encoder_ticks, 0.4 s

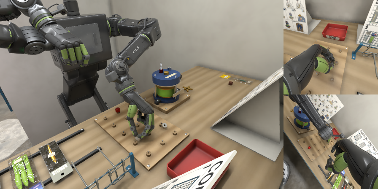R joints 135 61 -110 131 -87 66 -133, 386 -172 234, 0 0 -100, 91 42 0, 13, tips 18 27 106, 18 67 108, 6 43 74, -10 40 66, -22 39 60. L joints 92 -1 -108 72 56 -66 137, 594 -104 35, 21 -45 -87, -78 -61 13, 4, tips 16 -40 121, 23 -59 124, 6 -60 124, -9 -40 59, -21 -40 53. Torso joints 355. Base. Camera 920 -343 408, -67 55 -49, 66 75 -7
3589,2745,800,3538,1062,2794,535,13,18,27,106,18,67,108,6,43,74,-10,40,66,-22,39,60,3090,2034,816,2871,2681,1298,3606,4,16,-40,121,23,-59,124,6,-60,124,-9,-40,59,-21,-40,53,355,0,0,2048

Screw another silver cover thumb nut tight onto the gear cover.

3589,2745,800,3539,1061,2793,536,14,18,26,106,17,68,108,6,44,74,-10,40,66,-21,39,59,3102,2039,828,2877,2692,1287,3595,0,15,-47,119,22,-52,122,6,-51,120,-10,-41,57,-21,-40,52,355,0,0,2048
